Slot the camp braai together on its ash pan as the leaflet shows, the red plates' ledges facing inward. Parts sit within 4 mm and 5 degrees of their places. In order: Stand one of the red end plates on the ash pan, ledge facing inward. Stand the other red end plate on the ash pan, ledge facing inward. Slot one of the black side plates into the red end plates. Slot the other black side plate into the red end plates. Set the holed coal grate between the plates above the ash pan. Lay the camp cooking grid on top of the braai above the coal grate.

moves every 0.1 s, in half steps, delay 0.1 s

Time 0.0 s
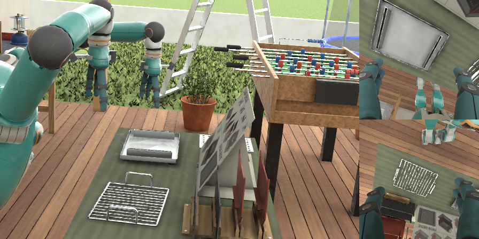C517 R450600615500600500465500594126t500425646i512574647m488574647e435555543 L482626718500600499535499406126t500575645i512426647m488426647e415579751

hold
R499494499e484484502 L500492500e503508503
R497478500e456450505 L500474500501500499500e509516503
R497460500500500497500e434420510 L499456499e511514500
R497450500e425410516 L497448500e510504493
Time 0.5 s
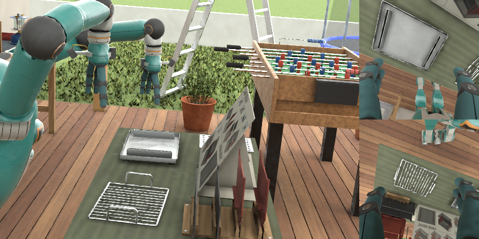C517 R450597615500600500465500594126t500425646i512574647m488574647e430550543 L482622718501600500535499406126t500575645i512426647m488426647e416581751

R499452499e431414522 L500452500500500500500e510502490
R501464499e456430516 L500466500e508506486
R504482501500500503500e486456509 L503488500e511518486
R504500501 L503506500500500503500e511528489
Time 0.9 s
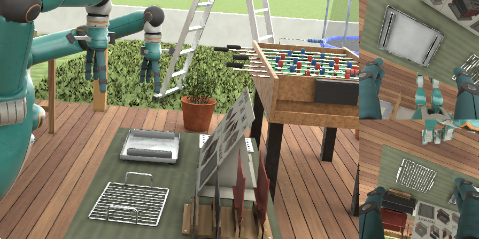C517 R449587615501600500466500594126t500425646i512574647m488574647e417533547 L481612718502600500535499406126t500575645i512426647m488426647e418582749

hold
hold
hold
R500498500
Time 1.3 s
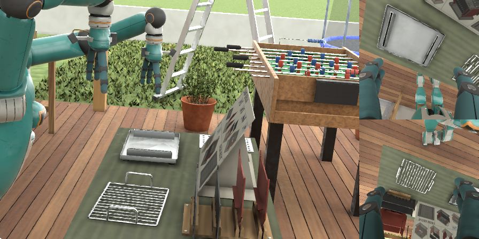C517 R450588615500600500466500594126t500425646i512574647m488574647e417531548 L482613718500600500535500406126t500575645i512426647m488426647e420585748

B502501501
B510506504
B522513509
L504504507 B534520514
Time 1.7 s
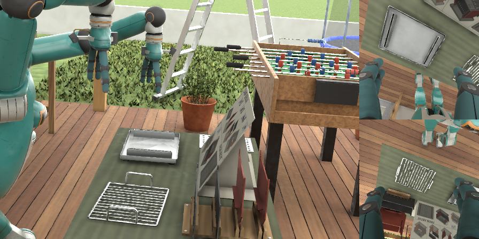C517 R451588617501600501465499594126t500425646i512574647m488574647e419531549 L482613721501600500535500407126t500575645i512426647m488426647e420585749

B543525518
B549529520
B552531521
B551531521
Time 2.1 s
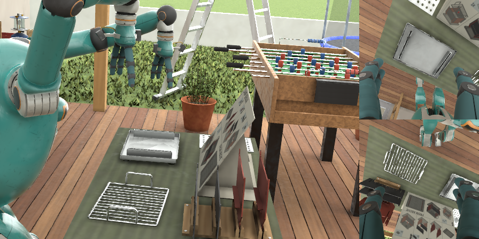C517 R467588640500600500460500592126t500425646i512574647m488574647e436531568 L492614746500600500541500409126t500575645i512426647m488426647e427585768

B548529521
B542525518
B533519514
B522513509
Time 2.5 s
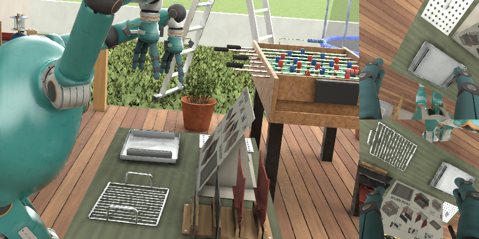C517 R481588666500600500455500589126t500425646i512574647m488574647e455531592 L500614773500600499546499411126t500575645i512426647m488426647e434585792

B510506504
hold
hold
hold
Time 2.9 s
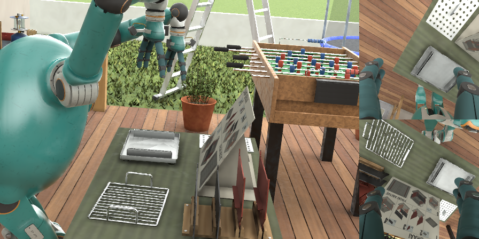C517 R483588670500600500454500589126t500425646i512574647m488574647e460531600 L501613777500600500547500412126t500575645i512426647m488426647e435585798

hold
hold
hold
hold
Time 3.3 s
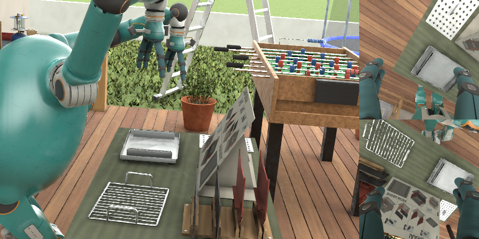C517 R483588670500600500454500589126t500425646i512574647m488574647e459531599 L501614777500600500547500412126t500575645i512426647m488426647e435585798

hold
hold
hold
R501498499
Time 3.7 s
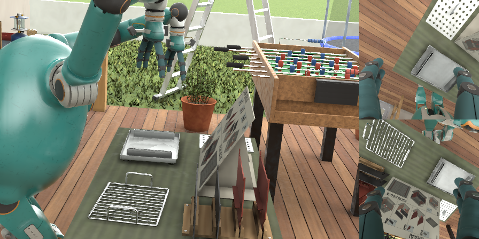C517 R483588670500600500454500589126t500425646i512574647m488574647e460531599 L501613777500600500547500412126t500575645i512426647m488426647e435585798

R507494496501500499500
R516490493506498497500
R525484489507498496500e496506484
R534476483508496494500e490506482
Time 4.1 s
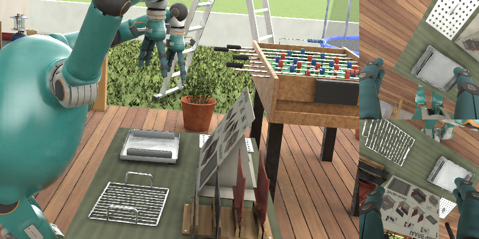C517 R485586669502600503453498588126t500425646i512574647m488574647e460532598 L501613777500600500547500412126t500575645i512426647m488426647e435585798

R542470477510496493500e493510476
R551466469511496491500e497516469
R559464460513494490500e496520465
R565462451513494487500e495524462
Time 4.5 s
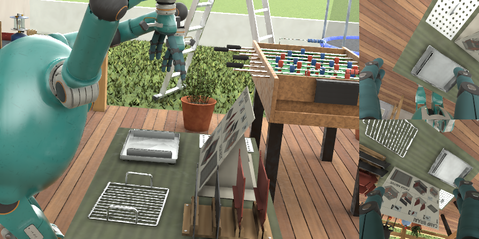C517 R495580663507599511450494586126t500425646i512574647m488574647e459534592 L501613777500600500547500412126t500575645i512426647m488426647e435585798

R567462443514494486500e498530459
R569466433514492486500e501534456
R573472426513490487500e505536458
R576478417511490489500e508540460
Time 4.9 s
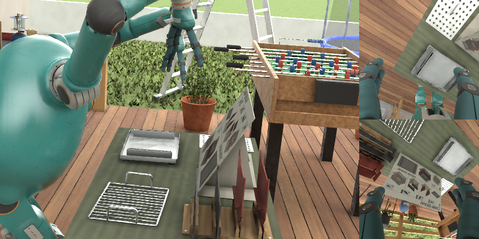C517 R510572650515596523444489582126t500425646i512574647m488574647e458541583 L501613777500600500547500412126t500575645i512426647m488426647e435585798

R576490412508490489500e511544463
R576502409508488489500e517548466
R576512409507486490500e521548470
R573524412503486491500e528548477
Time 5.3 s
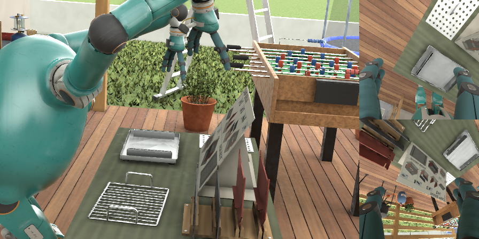C517 R527570631520592532436488576126t500425646i512574647m488574647e461550575 L501613777500600500547500412126t500575645i512426647m488426647e435585798

R570536417499484493500e531548483
R567548426497480494500e535546490
R563554433496478496500e541544495
R559558443493478499500e542542503
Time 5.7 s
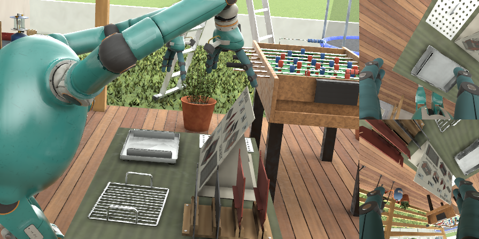C517 R542579614520591536426490566126t500425646i512574647m488574647e468561571 L501613777500600500547500412126t500575645i512426647m488426647e435585798

R555560453490476499500e547534510
R551560463487474499500e544528515
R545556471486472500500e544522521
R538550476484472502500e543516528
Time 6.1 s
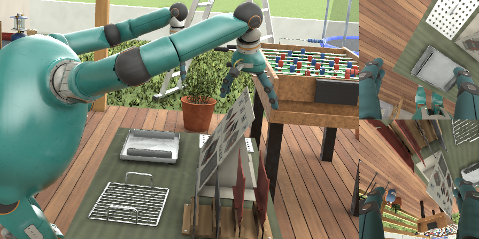C517 R553592604514594533414495551126t500425646i512574647m488574647e478569572 L501613777500600500547500412126t500575645i512426647m488426647e435585798

R534542480482472502500e540510528
R532532484482472502500e538502532
R527524487482472502500e534498531
R523516489482474502500e527496530
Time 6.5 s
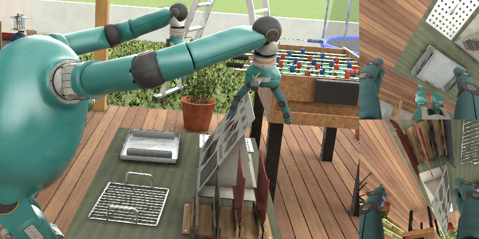C517 R560600600506597523405498532126t500425646i512574647m488574647e487571579 L501613777500600500547500412126t500575645i512426647m488426647e435585798

R518510487482476502500e523492528
R515502487483478500500e520490525
R513496487484482502500e517488525
R511494489484484502500e516488524
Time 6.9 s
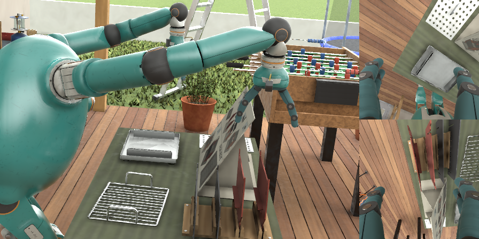C517 R564602597502599511401500515126t500425646i512574647m488574647e492570585 L501613777500600500547500412126t500575645i512426647m488426647e435585798

R508490491487486502500e510486521
R506490491490490501500
R504492493492492500500
R503494494494494500500
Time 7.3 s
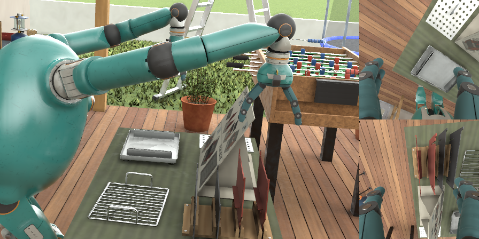C517 R566600594500600502400500506126t500425646i512574647m488574647e495567589 L501614777500600500547500412126t500575645i512426647m488426647e435585798

R503496497497496500500
R501498499
hold
hold
R500504500t500507500i500493500m500493500 L492498503
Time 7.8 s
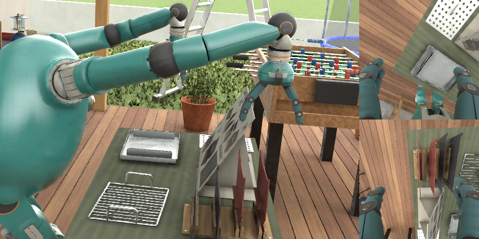C517 R566599594500600500400500503126t500425646i512574647m488574647e496566590 L501613777500600500547500412126t500575645i512426647m488426647e435585798

R500508500t500512500i500488500m500488500 L479496507500498500500e482490516
R500512500t500511500i500489500m500489500 L462492513500496500500e459476530
R499518501t500509499i500490499m500490499 L446486520500494500500e442468539
R497524500t500507500i500489500m500489500 L431484525500494500500e427460543
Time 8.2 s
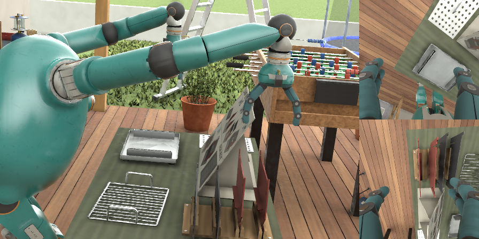C517 R566601594500600500400500503111t500435646i512563647m488563647e496567590 L497612778500600500548500412126t500575645i512426647m488426647e431583801

R497526500t500506500i500489500m500489500 L422480527500494500500e415446540
R500528500t500506500i500488500m500488500 L420482527499492501500e410444535
R500528500t500506500i500489500m500489500 L418482529499492501500e410452526
R500528500t500507500i500489500m500489500 L421482529499492501500e414466522
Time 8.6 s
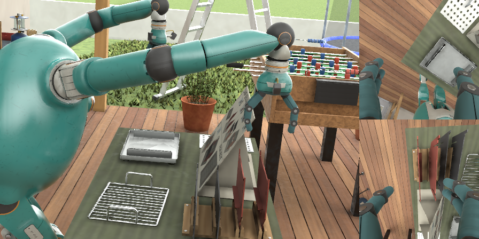C517 R566606594500600500400500503091t500443646i512551647m488551647e494569587 L480609784500600500553500415126t500575645i512426647m488426647e413572810

R499530499t500508500i500488500m500488500 L418484529499492501500e417488522
R499528499t500509500i500488500m500488500 L418480529500492500500e418494518
R500528500t500509500i500488500m500488500 L420480527500492500500
R500526500t500509500i500488500m500488500 L421480529499492501500
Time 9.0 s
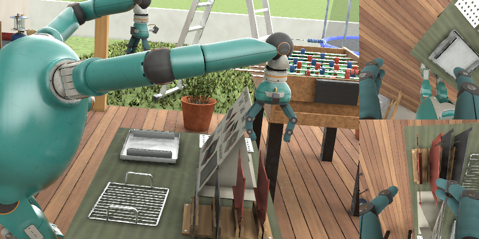C517 R566613594500600500400500503069t500452646i512538647m488538647e493570585 L463605791501600500558500418126t500575645i512426647m488426647e395568815

R500526500t500509500i500488500m500488500 L421480529499492501500
R500528500t500511500i500493500m500493500 L418482529500494503500
R500528500t500512500i500494500m500494500 L418482529501494501500
R500528500t500512500i500496500m500496500 L420482527500492500500
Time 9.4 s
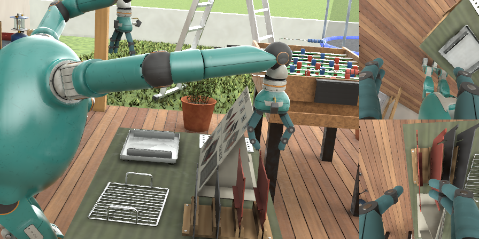C517 R566619594500600500400500503045t500463646i512525647m488525647e493572584 L445601797501600500562499422126t500575645i512426647m488426647e377568816

R499528499t500509500i500499500m500499500 L421482529500492500500
R499524499t500507498i500493498m500493498 L428484525499492501500
R500522500t500504500i500499500m500499500 L438486523499494501500
R500516500t500506498i500495499m500495499 L456490516
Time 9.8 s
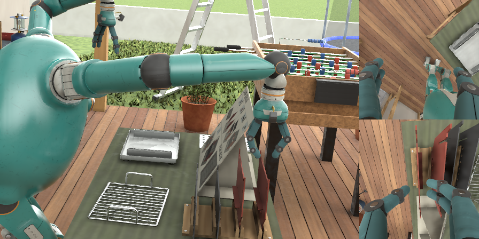C517 R566624593500600500400500503029t500475646i512521647m488521647e492573583 L429597803501600500567499426126t500575645i512426647m488426647e360568814

R500510500t500513496i500491497m500491497 L473494510501498501500
Rt500501500i500501500m500501500 L489496503
hold
L500500500
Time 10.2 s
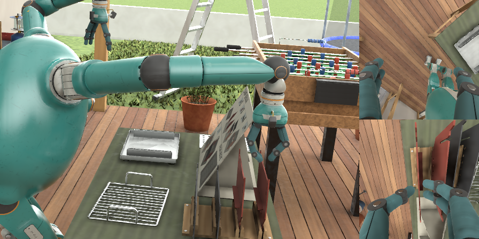C517 R566627593500600500400500503013t500484643i512514645m488514645e492573582 L422595805501600500568500427126t500575645i512426647m488426647e354569812

hold
R500502500t500503501i500497501m500497501
R501516501
R503534503t500504500i500496500m500496500
